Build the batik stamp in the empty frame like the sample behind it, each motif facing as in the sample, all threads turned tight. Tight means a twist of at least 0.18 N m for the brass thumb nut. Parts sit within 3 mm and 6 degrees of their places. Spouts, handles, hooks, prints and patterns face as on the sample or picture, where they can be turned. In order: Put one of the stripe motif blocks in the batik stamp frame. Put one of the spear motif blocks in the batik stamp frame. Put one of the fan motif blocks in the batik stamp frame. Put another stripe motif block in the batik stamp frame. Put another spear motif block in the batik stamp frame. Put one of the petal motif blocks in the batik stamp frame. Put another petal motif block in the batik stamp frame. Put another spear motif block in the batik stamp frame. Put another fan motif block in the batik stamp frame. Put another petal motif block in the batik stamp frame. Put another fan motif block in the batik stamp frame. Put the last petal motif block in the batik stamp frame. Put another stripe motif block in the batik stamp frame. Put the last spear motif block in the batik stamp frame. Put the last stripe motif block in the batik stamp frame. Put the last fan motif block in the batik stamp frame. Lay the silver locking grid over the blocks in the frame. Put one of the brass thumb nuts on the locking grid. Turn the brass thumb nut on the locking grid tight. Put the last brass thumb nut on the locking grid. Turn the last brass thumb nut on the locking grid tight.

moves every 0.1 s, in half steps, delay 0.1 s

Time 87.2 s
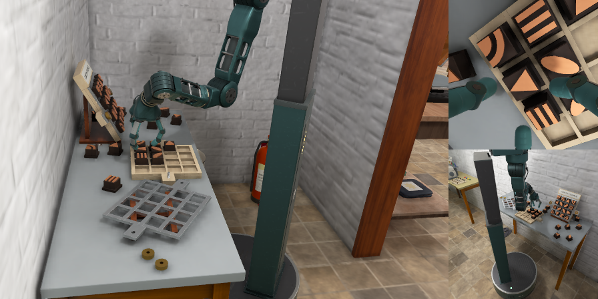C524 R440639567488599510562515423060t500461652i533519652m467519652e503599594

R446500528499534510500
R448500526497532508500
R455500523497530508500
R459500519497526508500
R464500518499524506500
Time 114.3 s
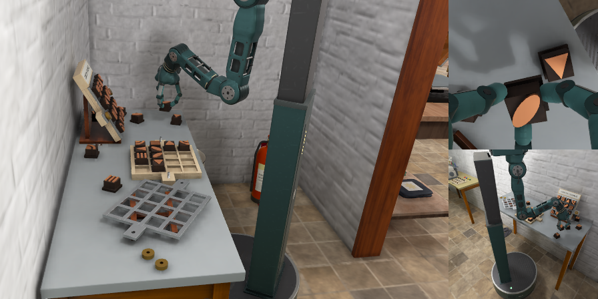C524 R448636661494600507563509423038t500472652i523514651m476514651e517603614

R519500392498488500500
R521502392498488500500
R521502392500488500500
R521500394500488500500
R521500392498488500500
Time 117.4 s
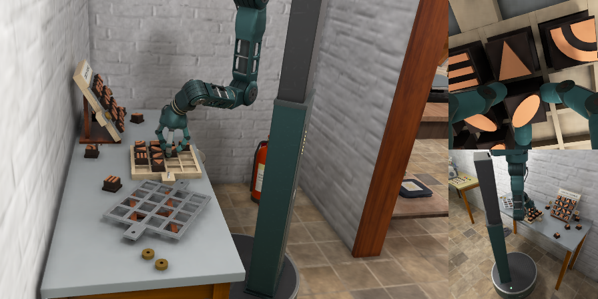C524 R464648575492600504585509448038t500472652i524514651m476514651e523603615

Rt500506498i494495498m506496498
R502502500t500502499i498498499m502498499
R502500498t500499500i501500500m499500500
R502498498t500499500i501501500m499501500
R502494498t500498500i502501500m498501500
R502490500t500498500i502501500m498501500
R500486500t500494500i505503500m495503500
R498478500t500492500i507504501m493504501
R494470499i507504501
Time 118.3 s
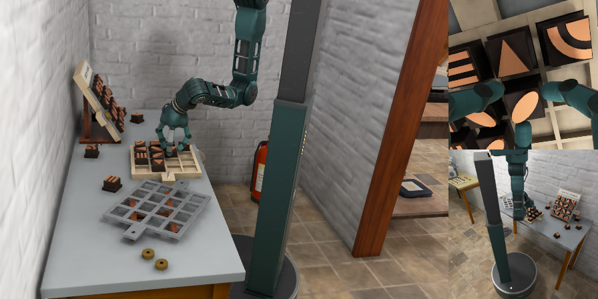C524 R465647575492600504585509448046t500468652i527515652m473515651e523603615

R482466500502498498500m496503501
R468472498504496498500
R450480496504494498500
R436488494506492497500
R420494492506492497500
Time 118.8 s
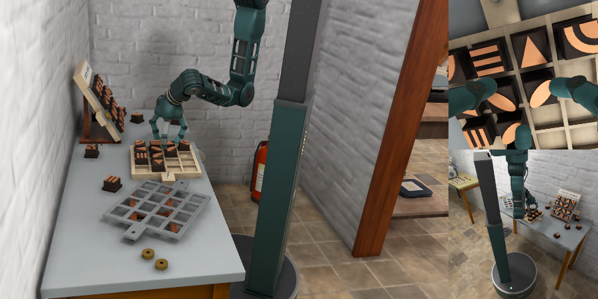C524 R459640575493600506586509450060t500461652i533519652m467519653e519603610

R408498491508490497500
R398500492509488495500
R394500491509488495500
R392500493508488497500
R396500493508488497500
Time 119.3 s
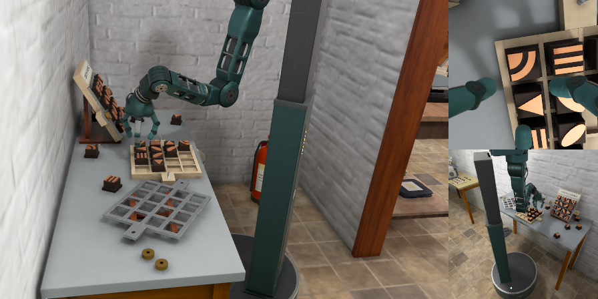C524 R435639573497599513591508459060t500461652i533519652m467519653e503600598

R404500492508488497500
R412500491508490497500
R422500493506492497500
R430500494504492497500
R442504495504492498500
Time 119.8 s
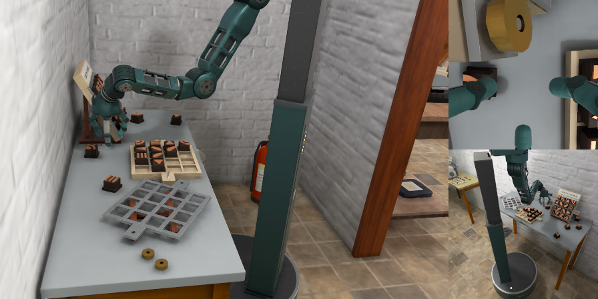C524 R411639571500598520595507468060t500461652i533519652m467519653e484591589

R452510496504494500500
R466516498502496500500
R478518497
R488516499
R494510499500500500500
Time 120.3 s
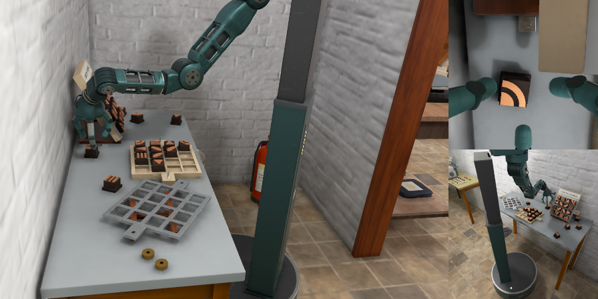C524 R400642570501597523596506473060t500461652i533519652m467519653e474584585

hold
hold
hold
R500512504502486500500t500505500i495497500m505497500
R497526506502474500500t500511500i490494500m510494500
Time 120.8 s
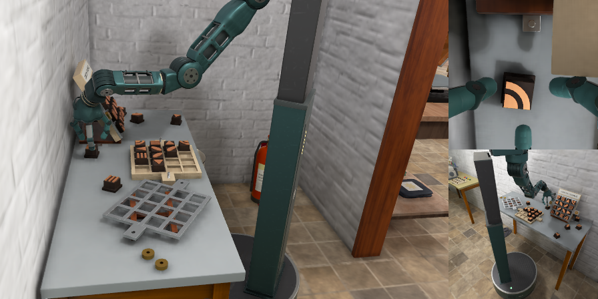C524 R399643570501597523596506473060t500461652i533519652m467519653e473583585

R498534504500478500500t500511500
R498532502t500503500i496497499m505497499
R500526500t500501500i499499500m502499500
R500518500t500501500i498499499m503499499
Rt500507498i491495497m508495497
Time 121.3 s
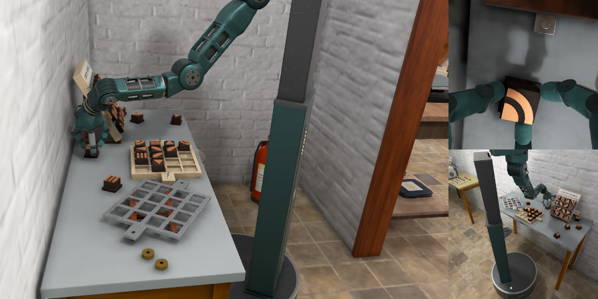C524 R399651571498597523599506485041t500470652i525515652m476514652e474584586

R500504500t500512496i485491494m514492494
Rt500513495i483490493m515492493
Rm514492494
Rt500511496i485491494m512493495
R500496500i486492495m511494496
R500492500t500510497i487492495m510494496
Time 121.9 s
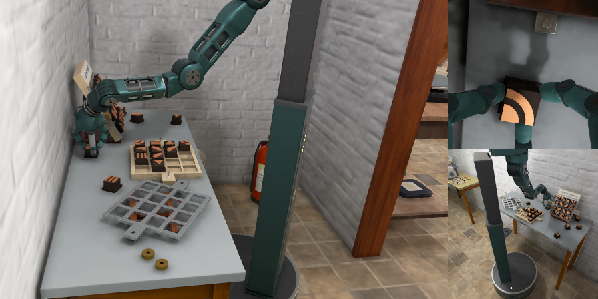C524 R399651571498597523599506485037t500472652i524514652m479512651e474584586

R498480500i488492495
R500472500t500508498i490494496m508496497
R504462498t500506498i492495497m506497498
R511458495i492495497
R522458489500498500500i492495497
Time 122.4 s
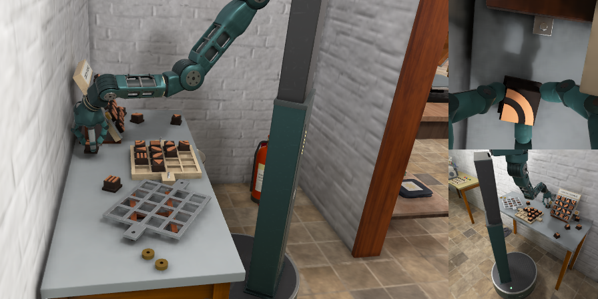C524 R399646571498597523599506485037t500472652i524514652m478513652e475585587

R532462482i492495497
R547470476500496500500
R558476467500494500500t500507497i491494496m507496497
R573486461500494498500t500508497i490493496m508495497
R582492456500494498500t500509497i489492495m509495496
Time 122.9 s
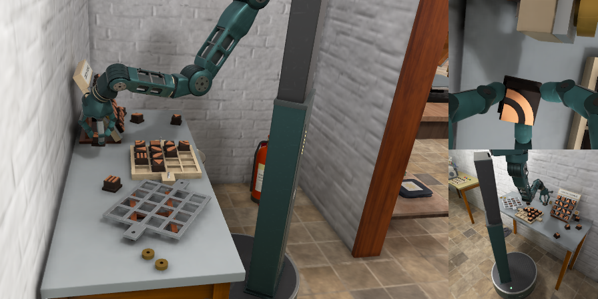C524 R408637566496597523599506488038t500472652i524514652m478513652e483590587

R586496454500494500500i489492495
R586500454500494500500i489492495
R580500455500494498500t500508497i491493496m507496497
R573500461500494498500t500507498i492494497m506497498
R567502464i492494497
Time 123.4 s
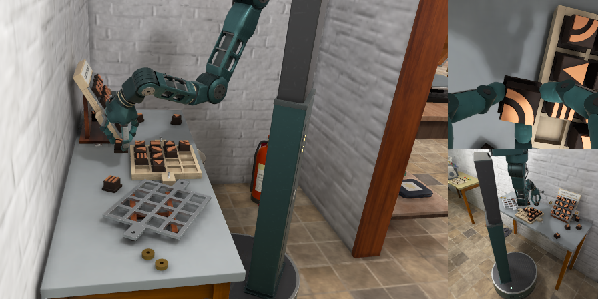C524 R430636554495597523600506494037t500472652i524514652m478513652e495595586

R560504467500496500500i492494497
R550508472500496500500t500506498i492494497m505497498
R543514477i492494497
R530522484500498498500i493494497
R519528490i493494497
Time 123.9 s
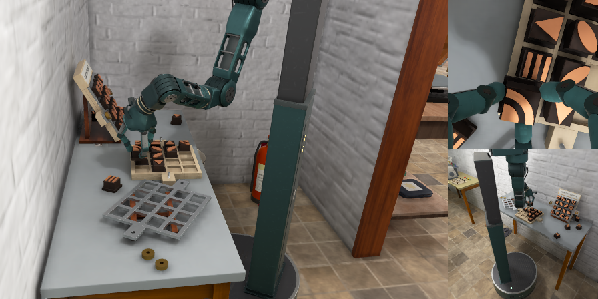C524 R444638546494597523600507497038t500472652i524514652m478513652e502596585

R509530495i493494497
R502526498i493494497
R500518502i493494497
R498510502i493493497
Ri493493497
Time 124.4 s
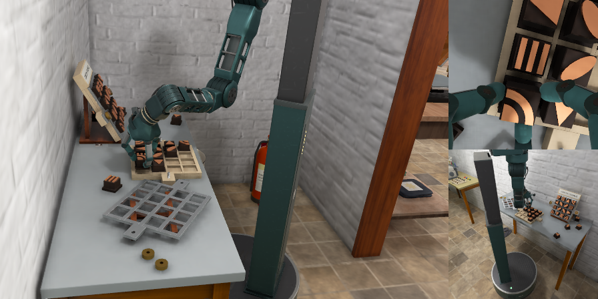C524 R447644545495597523600506498038t500472652i524514652m478513652e504597586

R500500500i493493497
Ri493493497
Ri493493497
Ri493493497
R500500496500504500500i493493497
R503500494500506500500i493493497
R503500494500506500500t500507498i493493497
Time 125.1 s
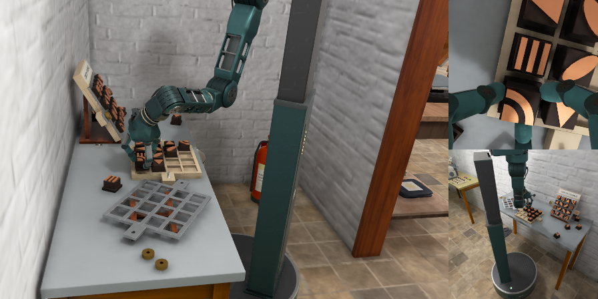C524 R447645544495597523600506496038t500472652i524514652m478513652e503597586

R500504498i493493497
R500508500i493493497
R500514500i493493497
R500516500i493493497
R500514500i493493497
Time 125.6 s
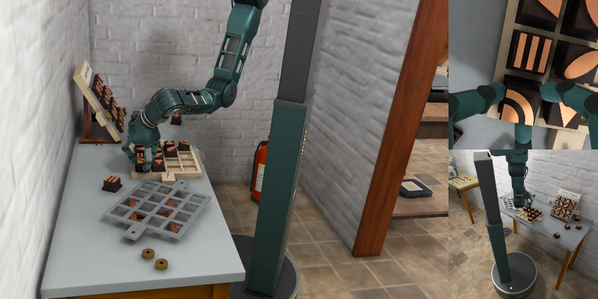C524 R447647544496597523600506494038t500472652i524514652m478513652e503596585

R500508500i493493497
Ri493493497
Ri492492496
Rt500508497i491492496m506496498
Rt500506498i493493497m505497498
Rt500502499i498498499m502499499
R500500500t500499500i501500500m499500500
R500496498t500499500i501501500m499501500
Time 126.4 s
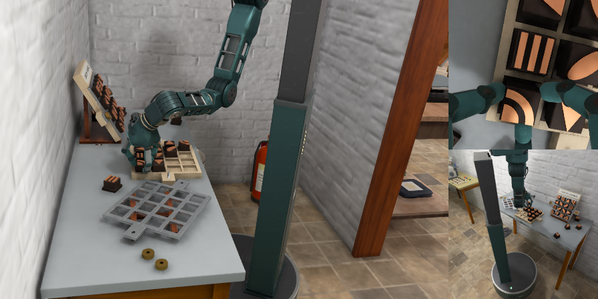C524 R447648544496597523600506494038t500472652i524514652m478513652e503596585

R498492498t500498500i502501500m498501500
R498486498t500498500i502501500m498501500
R500478502t500494500i505503500m494504500
R499468512500502500500t500492500i507504500m491505500
R495462526498504500500m492505500
